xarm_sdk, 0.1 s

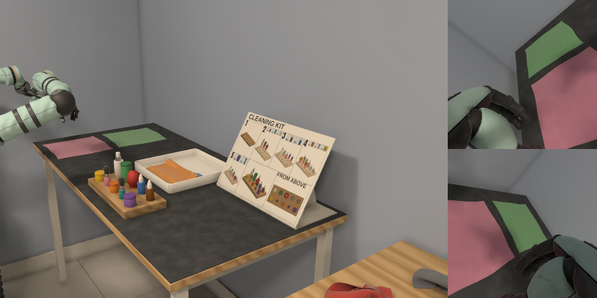R 586 -107 982, 0 0 -100, 100 1 0, 32, tips 13 17 104, 18 62 105, 3 62 105. L 585 98 983, 0 0 -100, -100 -1 0, 32, tips 13 -17 104, 18 -61 105, 4 -62 105. Base. Camera -547 -1694 1461, 78 54 -32, 57 -82 0
right.set_servo_cartesian([586.5, -106.9, 981.8, -179.7, 0.0, 90.8])
right.set_gripper_position(337)
right.move_thumb(12.7, 17.3, 104.5)
right.move_index(17.7, 61.8, 105.5)
right.move_middle(3.5, 61.8, 105.1)
left.set_servo_cartesian([585.2, 97.8, 982.6, -180.0, -0.1, -89.2])
left.set_gripper_position(333)
left.move_thumb(12.8, -17.3, 104.0)
left.move_index(18.0, -61.4, 105.3)
left.move_middle(3.6, -61.5, 105.2)
base.move(0.0, 0.0, 0.0)

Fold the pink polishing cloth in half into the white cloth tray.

right.set_servo_cartesian([588.0, -107.5, 980.6, -179.7, 0.1, 90.8])
right.set_gripper_position(336)
right.move_thumb(12.8, 17.3, 104.6)
right.move_index(17.7, 61.9, 105.4)
right.move_middle(3.5, 61.8, 105.4)
left.set_servo_cartesian([586.8, 97.4, 981.5, -180.1, -0.2, -89.2])
left.move_thumb(12.9, -17.2, 104.0)
left.move_index(17.9, -61.8, 105.3)
left.move_middle(3.6, -61.4, 105.2)
base.move(-5.7, -5.4, 1.4)
